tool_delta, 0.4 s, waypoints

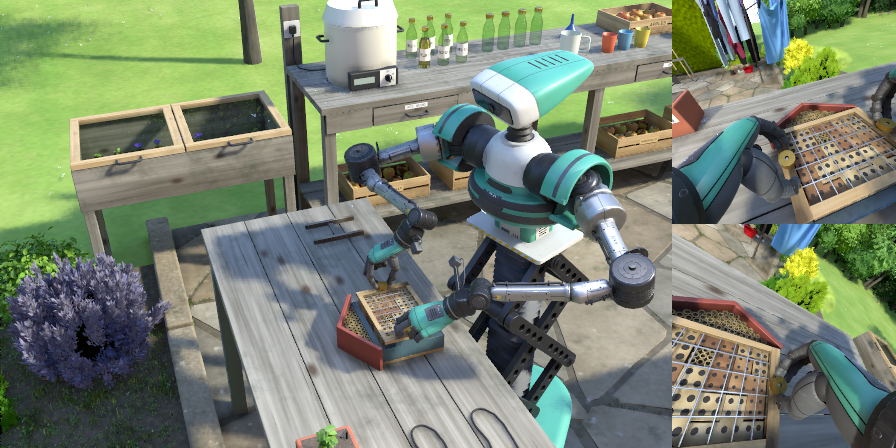R 82 1165 1604, -1 100 0, -100 -1 6, 20, tips 7 27 124, 25 63 126, 6 62 125, -10 43 56, -22 42 51. L 150 1166 1411, -23 86 45, 95 9 31, 52, tips 16 -13 124, 24 -80 126, 7 -80 125, -10 -40 66, -21 -39 59. Base. Camera 1263, -2 52 86, 100 4 0

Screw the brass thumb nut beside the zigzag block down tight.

R502500500500500500515t506493500i499508500m500511499r500497503l501498503 L496501506500500500503t493503500i500500500m500500500r500500500l499500499 B500500500
